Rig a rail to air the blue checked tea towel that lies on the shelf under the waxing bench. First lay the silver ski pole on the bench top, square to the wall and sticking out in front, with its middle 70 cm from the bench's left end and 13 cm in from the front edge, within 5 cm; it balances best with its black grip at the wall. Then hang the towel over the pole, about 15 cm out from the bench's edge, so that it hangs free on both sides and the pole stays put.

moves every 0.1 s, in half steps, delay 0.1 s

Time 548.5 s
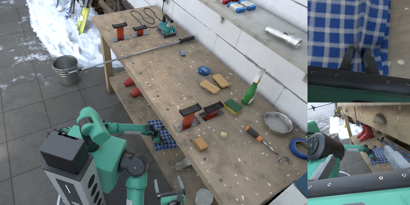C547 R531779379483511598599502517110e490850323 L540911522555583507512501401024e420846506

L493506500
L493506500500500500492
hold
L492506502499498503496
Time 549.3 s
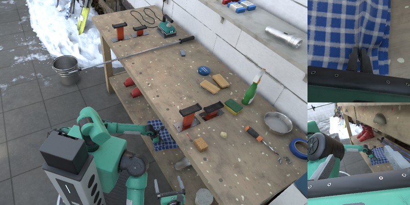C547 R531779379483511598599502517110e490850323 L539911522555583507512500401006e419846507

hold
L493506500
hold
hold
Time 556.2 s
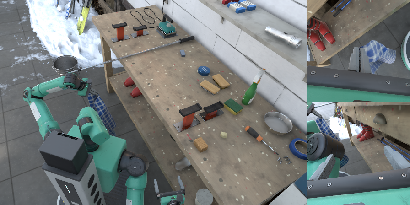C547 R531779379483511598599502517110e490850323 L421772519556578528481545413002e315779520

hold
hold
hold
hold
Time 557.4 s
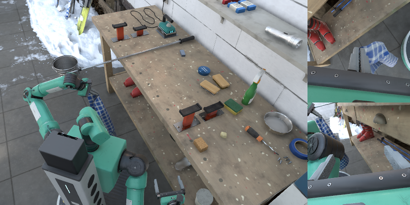C547 R531779379483511598599502517110e490850323 L421772519556578528481545413002e315779520

hold
hold
hold
hold
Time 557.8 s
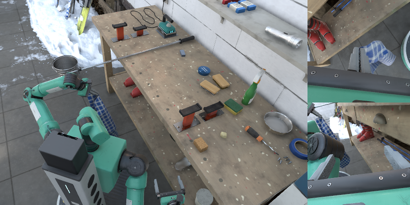C547 R531779379483511598599502517110e490850323 L421772519556578528481545413002e315779520

hold
hold
hold
L499468494491500496500
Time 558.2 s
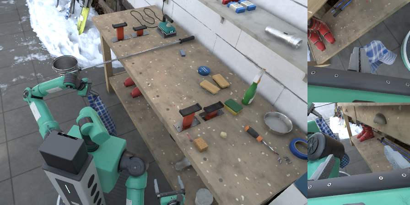C547 R531779379483511598599502517110e490850323 L421772519556578528481545413002e315779520

L498436489482498492500
L501412490475498489500
L501400495471496487500
L506394499470494488500
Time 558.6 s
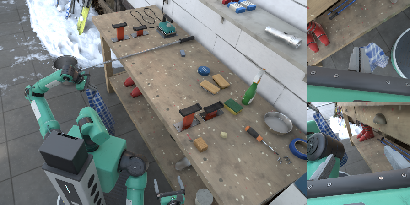C547 R531779379483511598599502517110e490850323 L421755518561577516486530406002e319773522

L510394501470492488500
L515394505472490488500e538450510
L517394509472488488500e538444506
L519394509474486487500
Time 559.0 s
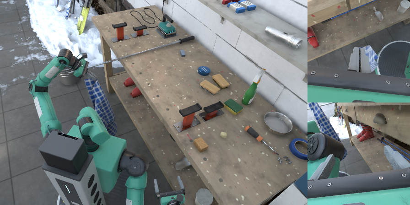C547 R531779379483511598599502517110e490850323 L424732520567574504495510401002e328762525

L520396514475484489500
L521398516475482489500
L523398519477482488500
L522396522479480487500
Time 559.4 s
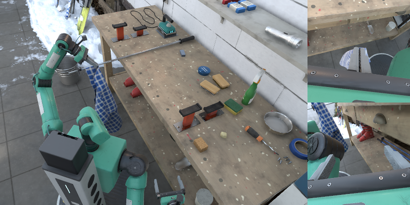C547 R531779379483511598599502517110e490850323 L429710523572569499507491401002e338749525

L520396523480478489500
L520398526481476488500
L519400528483476487500
L516406528486476488500
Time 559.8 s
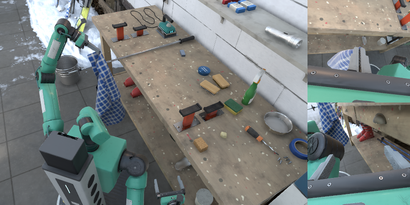C547 R531779379483511598599502517110e490850323 L433688530578563502522475406002e348735520

L512416525488476488500
L507426524491478489500
L504436523492482491500
L504450519493484492500
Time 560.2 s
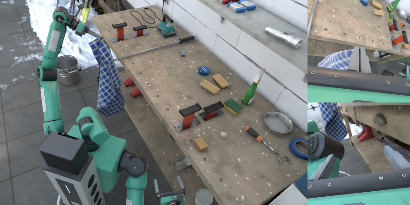C547 R531779379483511598599502517110e490850323 L435672535581558509534466413002e356724514

L503462512496488493500
L499476505
L498492501499498498500
hold
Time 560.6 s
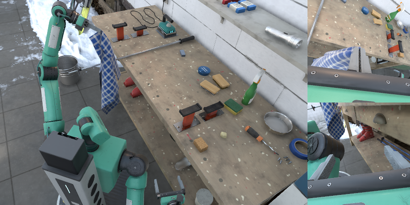C547 R531779379483511598599502517110e490850323 L436667537582555512538463415002e358721512

hold
L499498498
hold
L497496502502498499500
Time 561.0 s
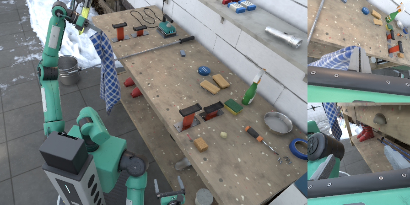C547 R531779379483511598599502517110e490850323 L436667537582555512538462415002e358721512

L481490523506490499500
L466484548512484497500
L456482572514478496500
L454486587514476496500
